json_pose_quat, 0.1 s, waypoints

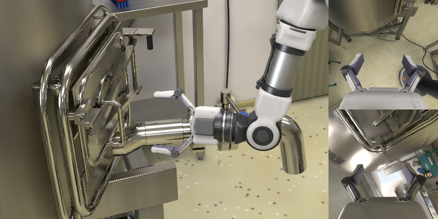R 638 -338 1121, 96 29 0, -13 45 -88, 96. L 545 269 1192, 54 -55 -64, -75 -66 -5, 96. Camera 161 429 1687, 44 -74 -51, -88 -48 -5
{"right": {"position": [0.638, -0.338, 1.121], "rotation": [0.652, -0.449, 0.547, -0.273], "gripper": 0.096}, "left": {"position": [0.545, 0.269, 1.192], "rotation": [0.151, 0.822, -0.381, 0.396], "gripper": 0.096}}

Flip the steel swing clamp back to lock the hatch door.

{"right": {"position": [0.636, -0.340, 1.121], "rotation": [0.652, -0.452, 0.545, -0.273]}}
